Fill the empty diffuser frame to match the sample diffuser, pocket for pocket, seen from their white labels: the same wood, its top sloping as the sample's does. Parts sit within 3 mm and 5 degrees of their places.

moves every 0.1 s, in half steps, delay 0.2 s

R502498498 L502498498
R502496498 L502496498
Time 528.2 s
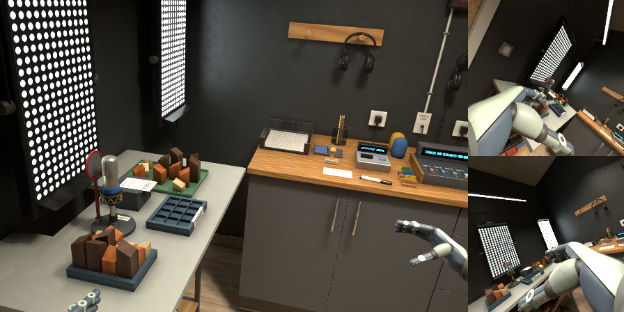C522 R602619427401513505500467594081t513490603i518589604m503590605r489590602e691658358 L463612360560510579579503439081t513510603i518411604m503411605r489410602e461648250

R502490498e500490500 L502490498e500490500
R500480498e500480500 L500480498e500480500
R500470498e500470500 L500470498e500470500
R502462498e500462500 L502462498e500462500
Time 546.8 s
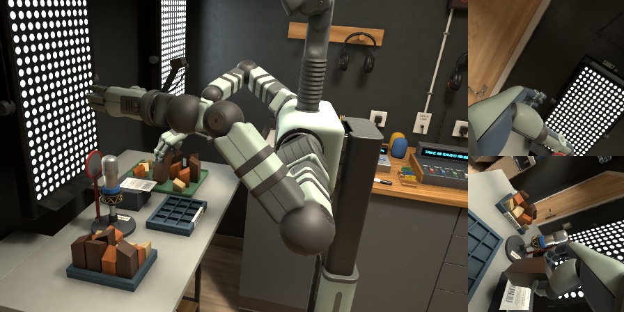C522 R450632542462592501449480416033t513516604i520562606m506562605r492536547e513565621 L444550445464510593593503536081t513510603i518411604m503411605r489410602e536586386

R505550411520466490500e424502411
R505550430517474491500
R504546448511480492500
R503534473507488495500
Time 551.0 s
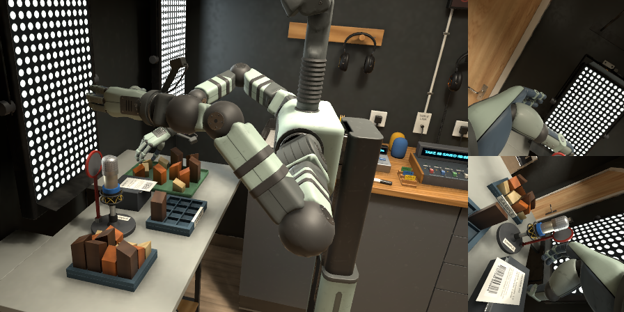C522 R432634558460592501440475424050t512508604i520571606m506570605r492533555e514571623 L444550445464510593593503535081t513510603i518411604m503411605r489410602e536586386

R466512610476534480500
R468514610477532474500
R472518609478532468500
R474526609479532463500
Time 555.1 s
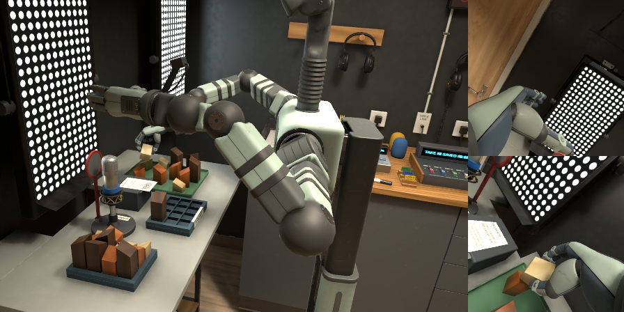C522 R430640581470595497405470492033t513516604i520562605m506562605r492535548e520576628 L444550445464510593593503535081t513510603i518411604m503411605r489410602e536586386

R554486398498516511500e440482452
R557488402494514501500e423470429
R556490408491514494500e415466406
R558488409485514487500e422452389
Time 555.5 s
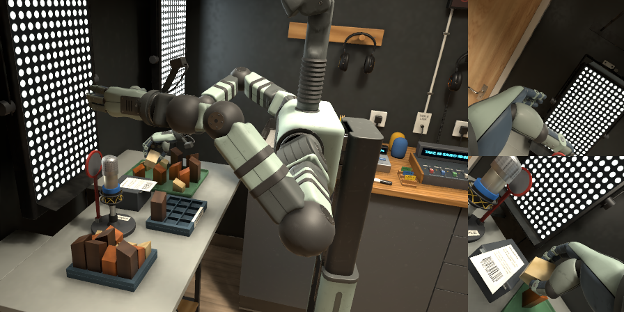C522 R440637562464593499407464502033t513516604i520562605m505562605r491535547e508572619 L444550445464510593593503536081t513510603i518411604m503411605r489410602e536586386

R560488411482514479500e443424374
R563488415479516474500e471408379
R564492421478516468500e495416399
R557500434480512469500e502452435
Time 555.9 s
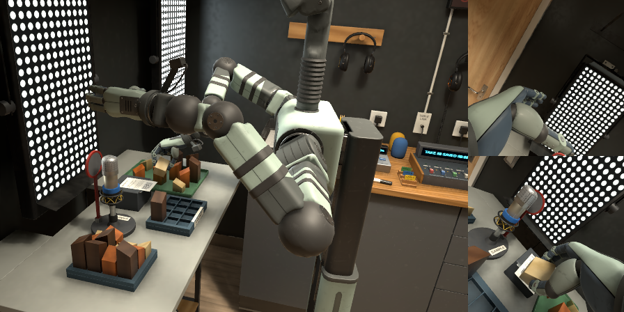C522 R454635539479597489403481516033t513516605i520562605m505562605r491535547e496557594 L443550445464510593593503536081t513510603i518411604m503411605r489410602e536586386

R545510449483508473500
R529516468488504482500
R513516483494502489500
R507510495
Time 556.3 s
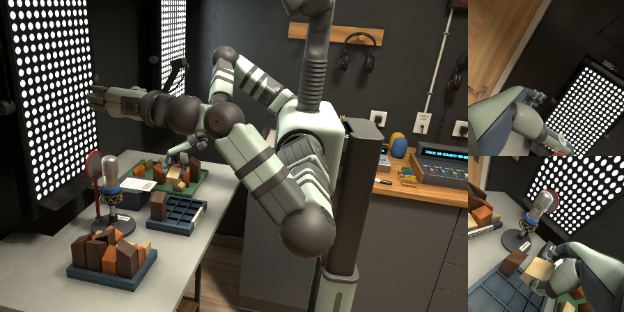C522 R463637529494598479402499522033t513516605i520562605m505562605r491535547e495551584 L444550445464510593593503536081t513510603i518411604m503411605r489410602e536586386

hold
R504498501
hold
hold
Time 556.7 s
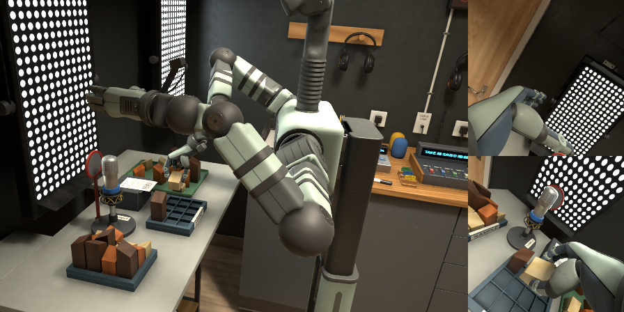C522 R463638528496598479403501522033t513516605i520562605m505562605r491535547e495552584 L444550445464510593593503536081t513510603i518411604m503411605r489410602e536586386

hold
hold
R501500504
hold
hold
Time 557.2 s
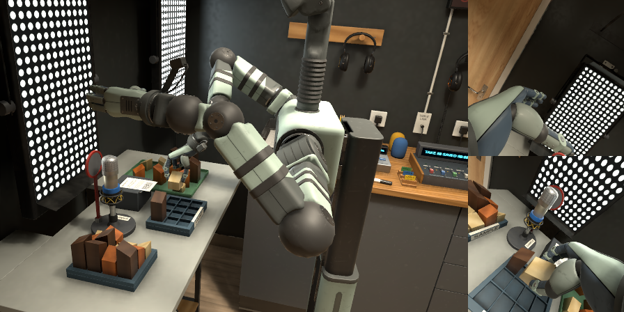C522 R463638528496598479403501522033t513516605i520562605m505562605r491535547e495552584 L443550445464510593593503536081t513510603i518411604m503411605r489410602e536586386

hold
R505506503
R505516503
R505534503
R504550501498498500500
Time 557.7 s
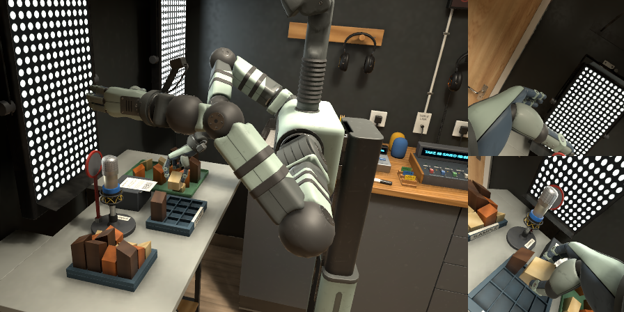C522 R463639529496598479403501522033t513516605i520562605m505562605r491535547e494553584 L444550445464510593593503536081t513510603i518411604m503411605r489410602e536586386

R502562502
R500566502500500500500
R502564502
R502558502e481552496
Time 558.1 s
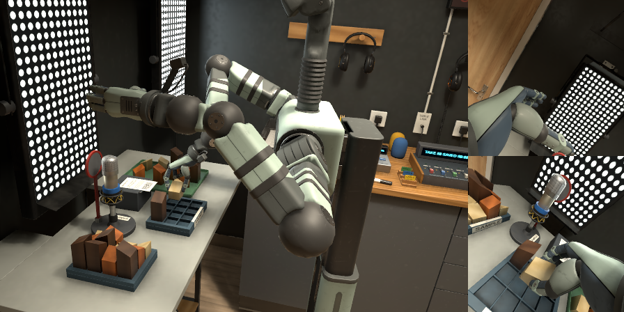C522 R463651529496597478402501522033t513516605i520562605m505562605r491535547e489561581 L444550445464510593593503536081t513510603i518411604m503411605r489410602e536586386

R503542504
R503528504
R502518502
R502516502
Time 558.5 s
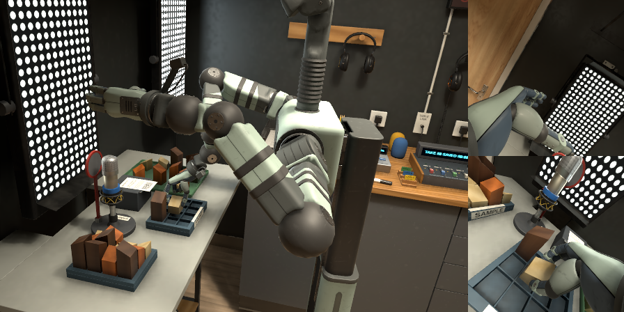C522 R463662529496598478402501522033t513516605i520562605m505562605r491535547e486570580 L443550445464510593593503536081t513510603i518411604m503411605r489410602e536586386

R502516502
R500514502
R500506502
hold
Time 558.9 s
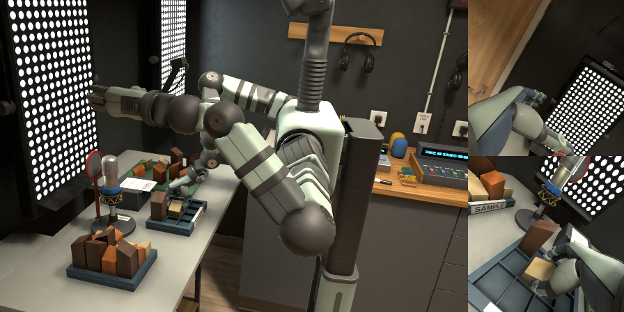C522 R464666529496598478402501522033t513516605i520561605m505561605r491535547e486573580 L444550445464510593593503536081t513510603i518411604m503411605r489410602e536586386

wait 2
Rt501513498i499494499m500495499r500501500
R502498502t500504500i500498500m500498500r500501500
Rt500499500i500501500m500501500r500499500
Rr500499500
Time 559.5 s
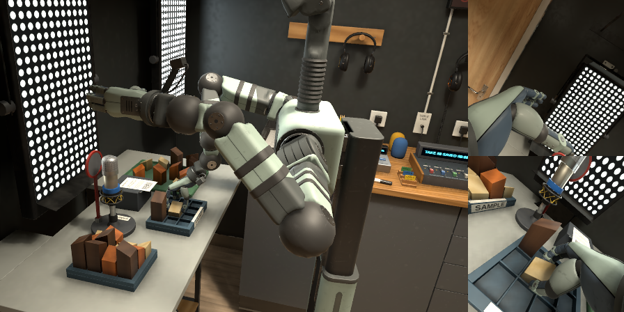C522 R463666529496598478402501522034t513515605i520562606m505562605r491536547e486572580 L444550445464510593593503536081t513510603i518411604m503411605r489410602e536586386

Ri500501500m500501500
Rt500499500i500501500m500501500
R502494502t500498500i500503500m500503500
R503484504t500495500i500506500m500505500r500499502
R501464506t500497500r500499504
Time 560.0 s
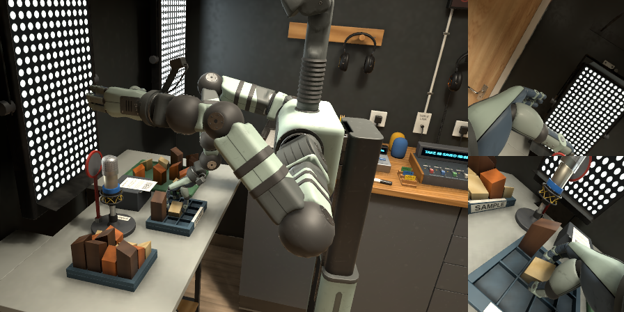C522 R463666529496598478402501522039t513513605i520564606m505564605r491535547e486572580 L444550445464510593593503536081t513510603i518411604m503411605r489410602e536586386

R502444508503498504500t500501500i500501500m500501500r501498505
R500432520506494511500t500498500i500502500m500503500r501499505
R497430535512490518500i500503500m500503500r500500504
R492448556519484523500m500503500r500501503e524468540
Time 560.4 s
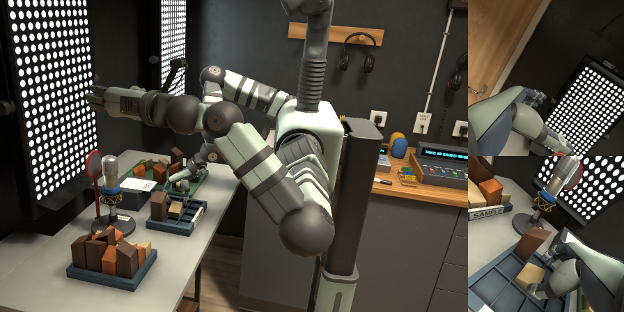C522 R463655531493598480402497520045t513511605i520568606m505568605r492533552e489563582 L443550445464510593593503535081t513510603i518411604m503411605r489410602e536586386

R490466575524478528500e523490559
R490482585523478526500r500500501e531506586
R490492587522478520500e548516611
R494496587518480511500e573518628
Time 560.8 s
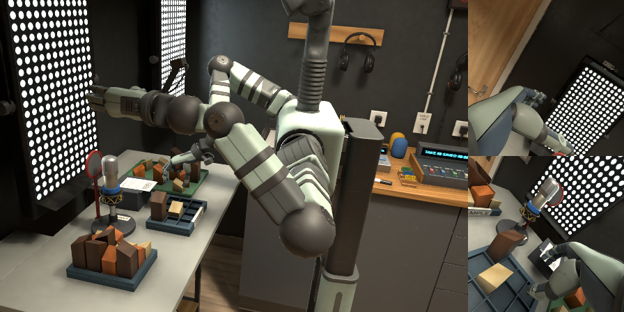C522 R460647545477597493403477504050t513508605i520571606m505570605r492534555e495559594 L444550445464510593593503535081t513510603i518411604m503411605r489410602e536586386

R498494586515484503500e598514630
R502492585509484496500e610522615
R505490593503486485500e624528605
R507492600497486474500
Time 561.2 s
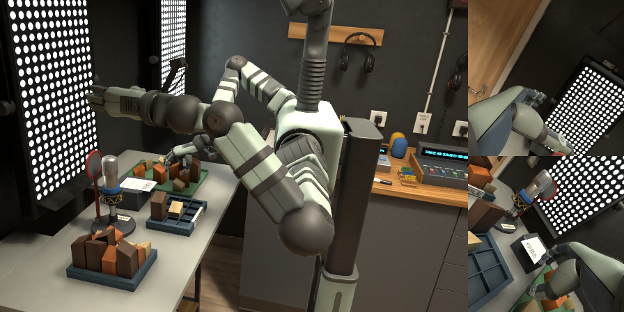C522 R459646564474597501404474489050t513508605i520571606m505570605r492534555e514563620 L444550445464510593593503535081t513510603i518411604m503411605r489410602e536586386

R511500598491490465500
R511510590489492463500
R511520569490496467500
R509528547491498475500
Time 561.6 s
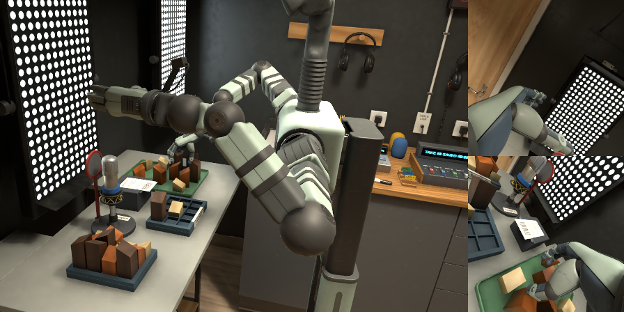C522 R461646585496600495402495483050t513508605i520571606m505570605r492534555e535569633 L444549446464510593593503535081t513510603i518411604m503411605r489410602e536586386

R505528526495500487500
R504524509499500494500
R504512501
hold
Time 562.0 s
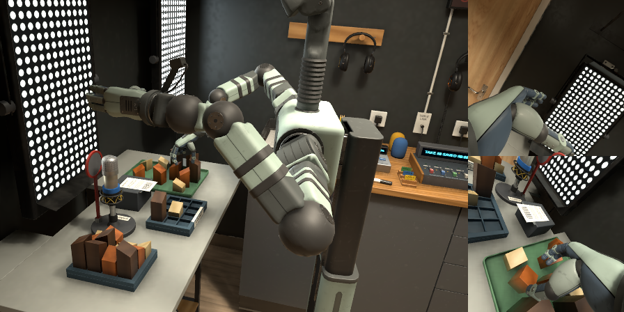C522 R463652591509599490402507482050t513508605i520571606m505570605r492534555e536571634 L443550445464510593593503536081t513510603i518411604m503411605r489410602e536586386

hold
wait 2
R502498498
hold
hold
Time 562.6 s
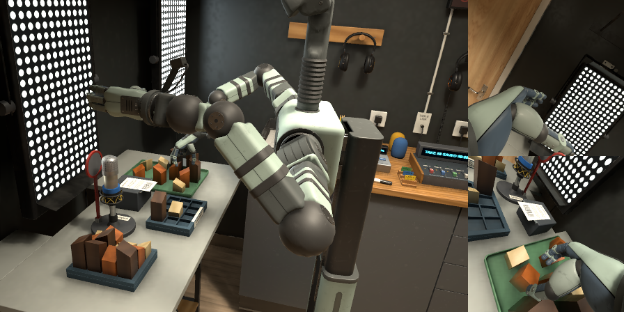C522 R463652591509599491402507482050t513508605i520571606m505570605r492534555e536571634 L444550445464510593593503536081t513510603i518411604m503411605r489410602e536586386

hold
R502510502
R502524502500502500500
R500540502
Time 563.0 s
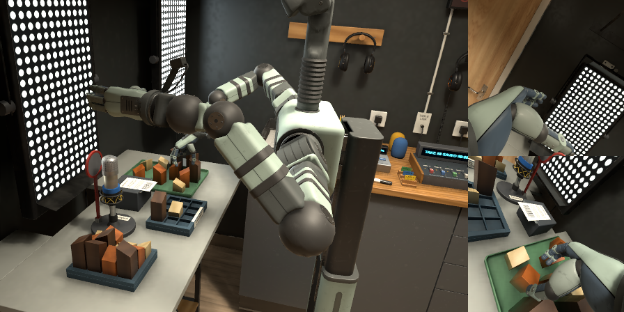C522 R463653591509599491402507482050t513508605i520571606m505570605r492534555e535571634 L444550445464510593593503536081t513510603i518411604m503411605r489410602e536586386

R500550500t500501500i500499500m500498500
R502544500t500504500i500496500m500495500
R502530502t500508500i500492500m500492500
R502514502t500510500i500490500m500495500
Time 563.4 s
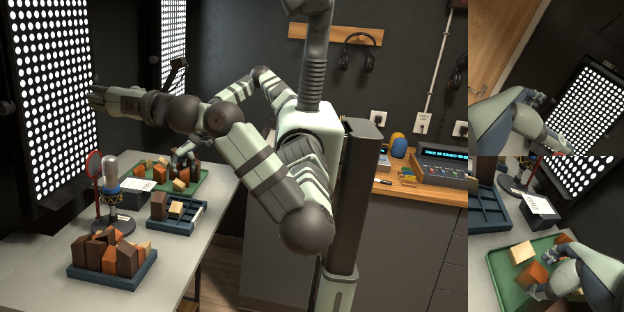C522 R463663591509599491402507483047t513509605i520570606m505569605r492534555e531573633 L443550445464510593593503536081t513510603i518411604m503411605r489410602e536586386

Rt500504500i500495500m500495500
Rt500500499m500499500
Rt500506499i499497499m500497499
R502498500t501513498i499494499m500495499r500500498
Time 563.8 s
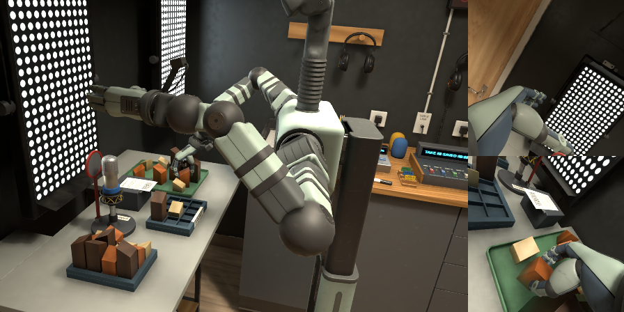C522 R463664591509599491402507483036t513514605i521563606m505563605r492534555e531574633 L444550445464510593593503536081t513510603i518411604m503411605r489410602e536586386

Rt501517497i499492498m500493498
R502496500t501515497r500500497
R502492500t501516496i499491498m500491497
R502482500m500491498r500500498
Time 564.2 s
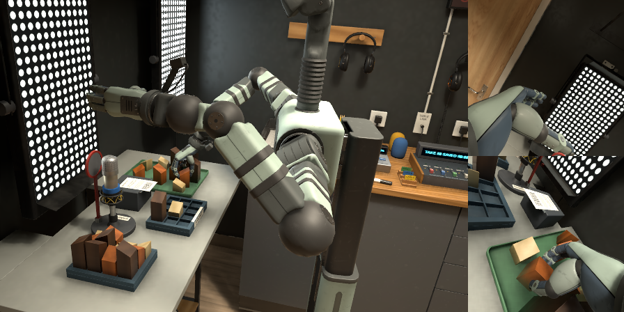C522 R463664591509599491402507483033t513516604i520562605m505562605r492534553e531574633 L444550445464510593593503536081t513510603i518411604m503411605r489410602e536586386

R502462500r500500498
R504442499m499492498r500500498e521486504
R504422497500502502500e527482505
R503410493501502504500r500501498
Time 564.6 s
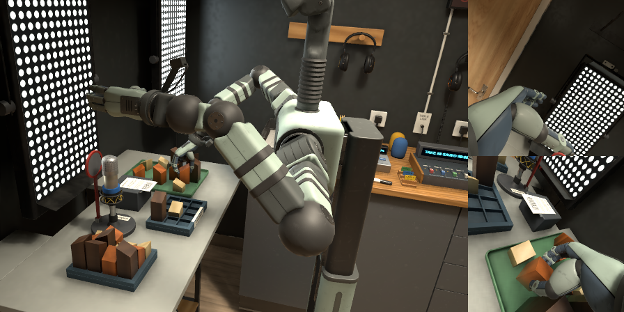C522 R462657591509599491402507483033t513516604i520562605m506562605r492534551e534572634 L443550445464510593593503535081t513510603i518411604m503411605r489410602e536586386

R497410482502504512500
R492420467504508520500
R486438446506512529500r500501498
R481452430507514537500
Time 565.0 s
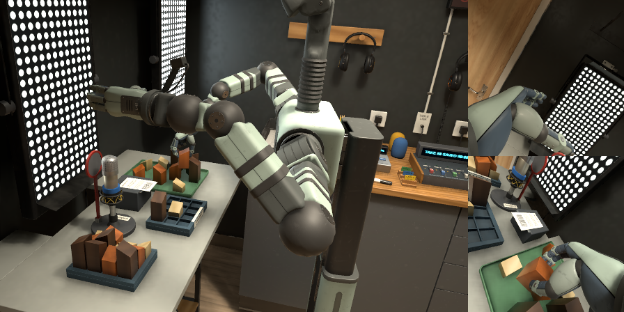C522 R461637586497600493401496487033t513516604i520562605m505562605r492535549e538567634 L444549446464510593593503535081t513510603i518411604m503411605r489410602e536586386

R478462417505518538500
R478468408500518535500
R481470402497518525500e390420383
R485470399494518511500e398414349
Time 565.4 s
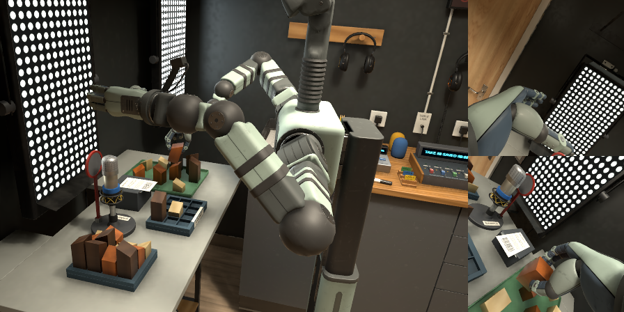C522 R455629568471596498404471499033t513516604i520562605m505562605r492536547e525554623 L444550446464510593593503536081t513510603i518411604m503411605r489410602e536586386

R489470398491518496500e428424345
R493472401490518481500e461446369
R498474407488516470500
R502480414487516464500
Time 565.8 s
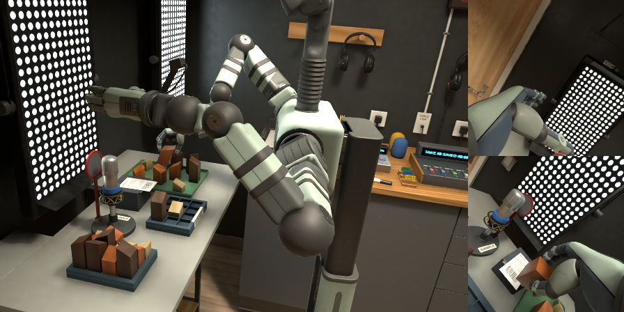C522 R452624548474597496404475511033t513516604i520562605m505562605r492536547e509539593 L443550445464510593593503536081t513510603i518411604m503411605r489410602e536586386

R503498430489512463500
R502518447492508469500
R502536467494504481500
R501544485496502491500
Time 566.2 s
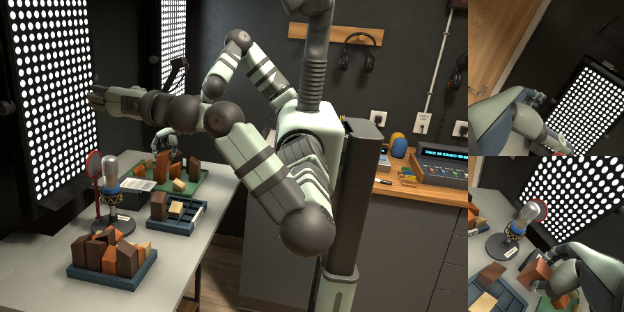C522 R452624532498600490402501521033t513516604i520562605m505562605r492536547e505537580 L444550445464510593593503536081t513510603i518411604m503411605r489410602e536586386

R502538498
R504526501
R505512503500500500500
hold
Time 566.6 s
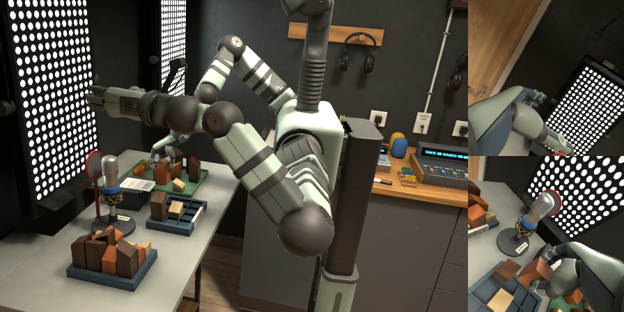C522 R453633530503599489403505522033t513516604i520562605m505562605r492536547e500541577 L444550445464510593593503536081t513510603i518411604m503411605r489410602e536586386

R502498502
hold
R502500502
R504506501
R505516503502500500500
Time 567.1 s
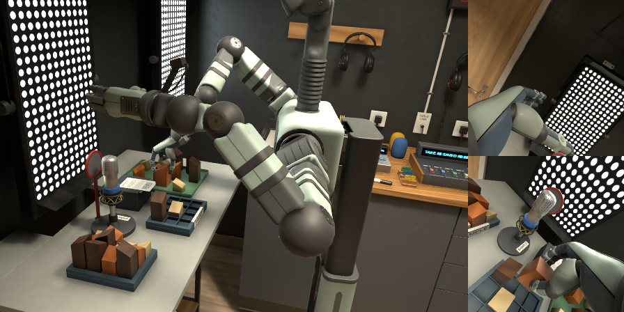C522 R452633530503599489403505522033t513516604i520562605m505562605r492536547e500542577 L444550445464510593593503536081t513510603i518411604m503411605r489410602e536586386

R505536503
R502552502502500502500
R502562502e469542486
R502564502
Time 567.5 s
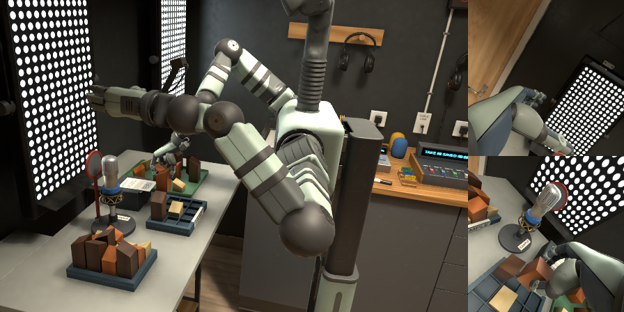C522 R453642530503599490403505522033t513516604i520562605m505562605r492536547e497545574 L444550445464510593593503536081t513510603i518411604m503411605r489410602e536586386

R501564504
R501558504
R502544502
R502528502
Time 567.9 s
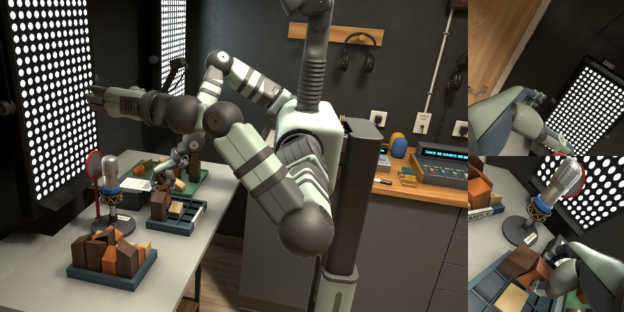C522 R453655530503599490403505522033t513516604i520562605m505562605r492536547e491555572 L443550445464510593593503536081t513510603i518411604m503411605r489410602e536586386

R502520502
R504518501
R502514502
R500512502
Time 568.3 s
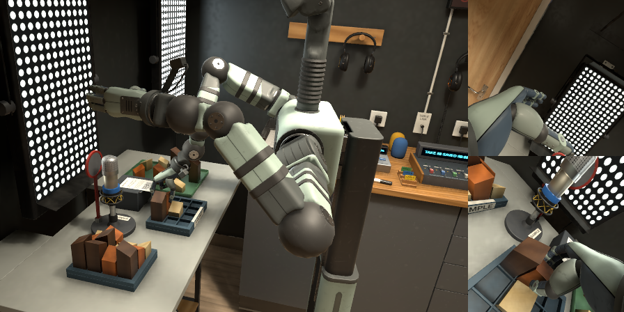C522 R453659530503599490403505522033t513516604i520562605m505562605r492536547e489558570 L444550445464510593593503536081t513510603i518411604m503411605r489410602e536586386

R502506502
hold
hold
hold
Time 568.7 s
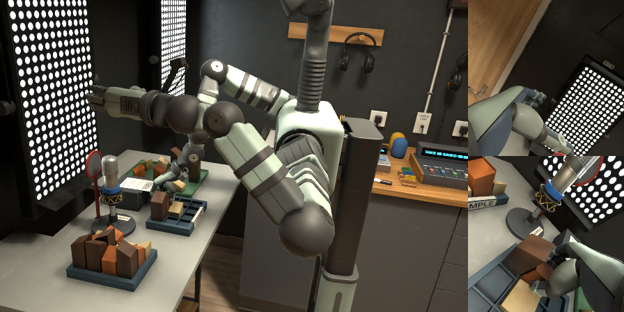C522 R453661530503599490403505522035t512515604i520562605m505562605r492536547e488560570 L444550445464510593593503536081t513510603i518411604m503411605r489410602e536586386

R502498502t500508499i500496500m500496499
Rt500499500i500499500m500499500
Ri500501500m500501500
R502498502
Rt501500500i500501500m500501500
R502496502t500499500i500501500m500501500
R503492504t500495500i500505500m500505500
R503484504r500499504
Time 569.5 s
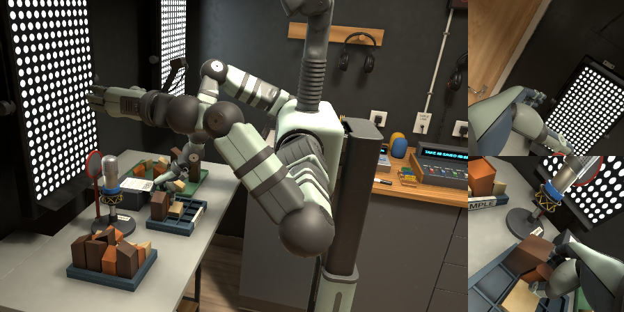C522 R453661530503599490403505522038t513514604i520564605m505564605r492536547e488559570 L444550445464510593593503536081t513510603i518411604m503411605r489410602e536586386

R506466509500496502500t500497500
R509448517503492506500t500499500i500501500r500500505
R515440536504486511500t500498500i500503500m500503500r500499505
R519442555507480517500e533460565
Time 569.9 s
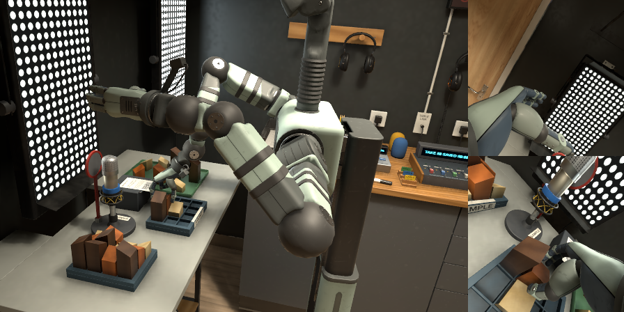C522 R453656531502600491402504520046t512510604i520568605m505568605r492535550e491554573 L443550445464510593593503536081t513510603i518411604m503411605r489410602e536586386

R523456579511472524500t500498500
R528472592513466528500r500500501
R527486587513466524500
R521490577512470520500e564530634
